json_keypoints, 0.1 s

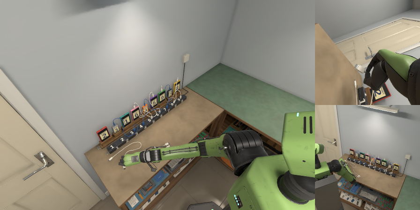R 568 -374 96, 60 -42 -68, 80 36 48, 0, tips 17 38 107, 19 51 108, 7 45 63, -10 43 56. Base. Camera 386 97 1041, -6 -70 -72, -99 11 -3
{"arm": {"points": [495.8, -323.9, 177.6, 560.1, -377.3, 90.9, 576.1, -370.1, 100.6], "thumb": [17.0, 37.8, 107.2], "index": [19.1, 51.2, 108.4], "middle": [6.6, 44.8, 62.9], "ring": [-10.0, 42.7, 56.3]}, "base": [0.0, 0.0, 0.000]}

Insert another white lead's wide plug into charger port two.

{"arm": {"points": [456.4, -317.2, 176.4, 538.2, -375.2, 109.7, 551.5, -363.5, 118.8], "thumb": [21.0, 59.7, 91.8], "index": [24.1, 31.4, 92.2], "middle": [6.6, 44.9, 62.9], "ring": [-9.9, 42.7, 56.2]}}
